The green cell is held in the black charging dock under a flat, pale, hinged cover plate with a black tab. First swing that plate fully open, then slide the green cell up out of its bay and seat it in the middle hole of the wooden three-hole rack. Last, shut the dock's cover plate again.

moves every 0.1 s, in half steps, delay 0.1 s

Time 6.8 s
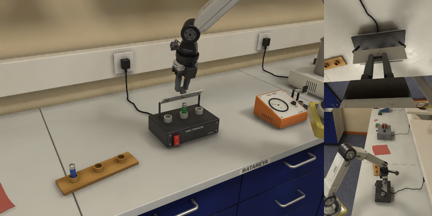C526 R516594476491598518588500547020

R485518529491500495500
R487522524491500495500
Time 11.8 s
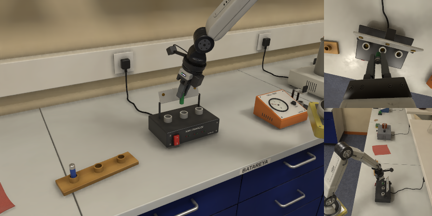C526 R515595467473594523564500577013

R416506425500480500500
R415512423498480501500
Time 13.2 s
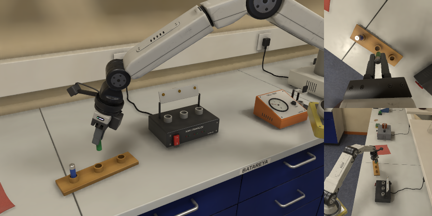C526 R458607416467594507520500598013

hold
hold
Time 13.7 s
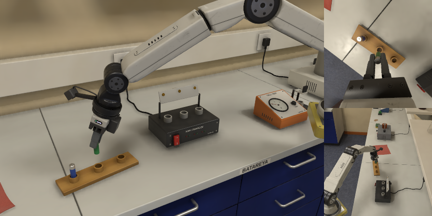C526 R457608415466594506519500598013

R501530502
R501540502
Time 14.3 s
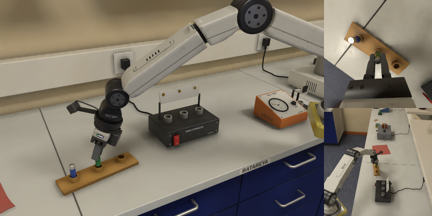C526 R457618416466594506519500598013

R500522500
R500512500
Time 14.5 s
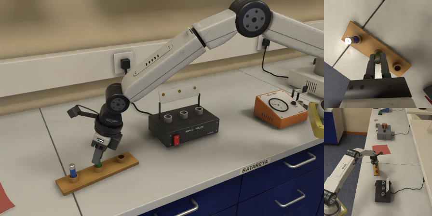C526 R457621416466594506519500598013

hold
R502502499
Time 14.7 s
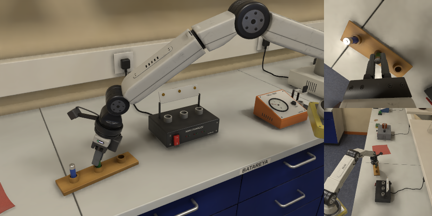C526 R457622416466594506519500598013

hold
R502502499500500500520
hold
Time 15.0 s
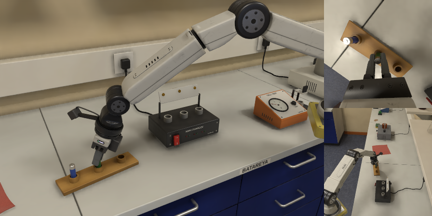C526 R457622416466594506519500598014

hold
hold
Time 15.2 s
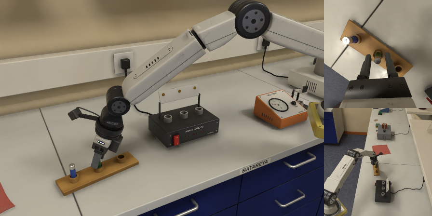C526 R457622416466594506519500598033

R498498501
R498486501
R500472500
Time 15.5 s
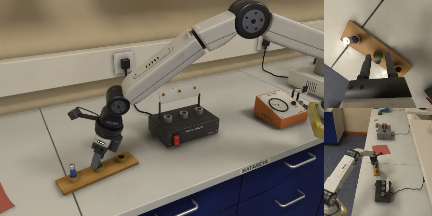C526 R457622416466594506519500598033

R500454500
R502440504
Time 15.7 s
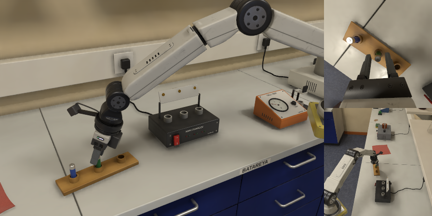C526 R457618416466594506519500598033

R515430517498512496500
R530428535497524493500
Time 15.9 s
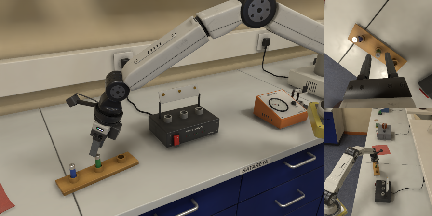C526 R458611416466594507520500598033

R543434553495530494500
R554446567495530494500
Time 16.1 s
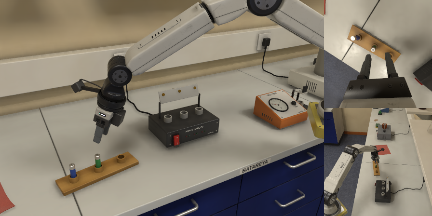C526 R461603421469595508530501595033

R560460575495528494500
R564470578496526491500
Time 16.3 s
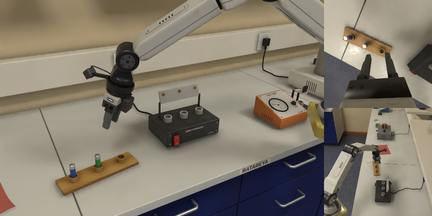C526 R468598429472596510540503591033

R565474580496526491500
R565476580497528493500
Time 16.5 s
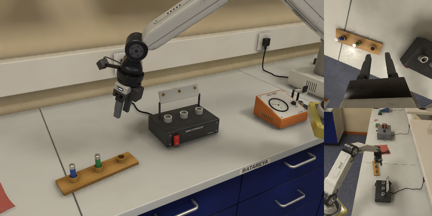C526 R474595437476597510549503587033

R565478580495528494500
R566478579495528494500
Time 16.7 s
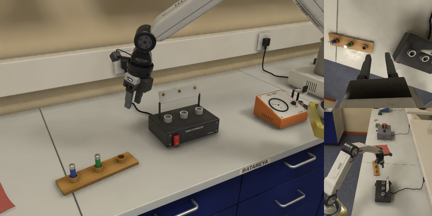C526 R481592446480597511558503581033

R566478579497528493500
R565478580497526493500
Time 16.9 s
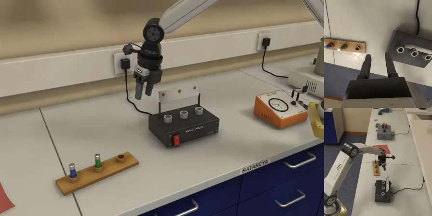C526 R489590454483598511566503575033

R565480580495526494500
R566484579495526494500
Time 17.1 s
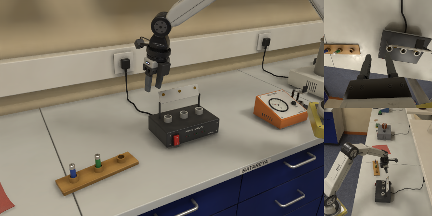C526 R495588463487598511573502568033

R563492576497526493500
R558500572497526493500
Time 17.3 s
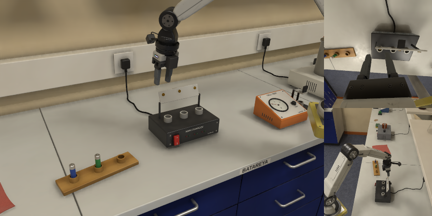C526 R503586472490599510580502560033

R547506557497522495500
R535508541497516495500
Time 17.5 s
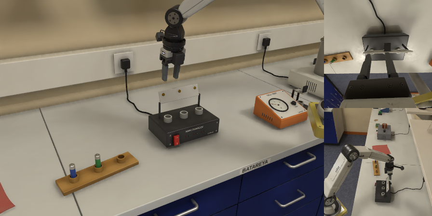C526 R508586479493599510585501552033

R519506522498508496500
hold
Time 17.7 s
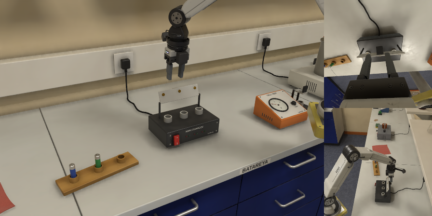C526 R512587483495600509588500548033

hold
hold
R498514501500502500497
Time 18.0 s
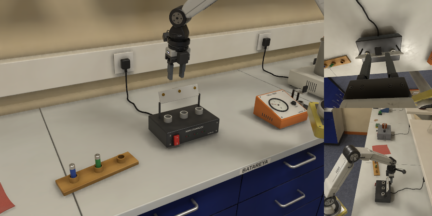C526 R512587483496600509588500548033

R498530501501502502496
R501544502
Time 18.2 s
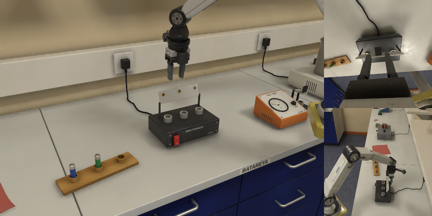C526 R512588483496600509588500547030

R501548502500500500497
R500538500
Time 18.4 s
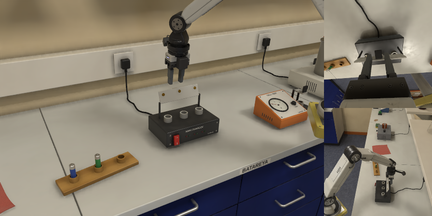C526 R512593483495599509588500547029

R500524500
R500510500
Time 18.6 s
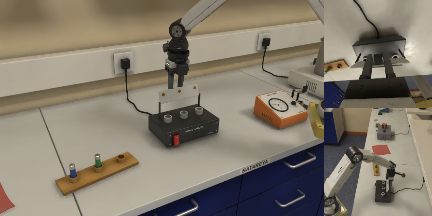C526 R512597484495599509588500547026

hold
hold
